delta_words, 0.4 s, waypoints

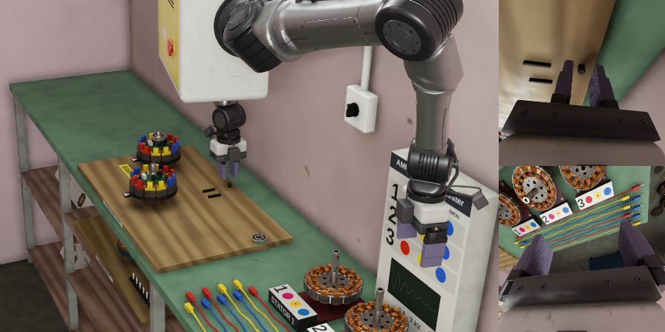R 338 758 1324, 0 100 0, 24 0 -97, 94. L -26 1033 2195, 0 100 0, 90 0 43, 25. Base. Camera 1893, 1 42 91, 100 -4 0

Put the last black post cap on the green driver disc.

R left 1 tipaway 0 L right 1 down 2 away 1 tipaway 0 B500500500
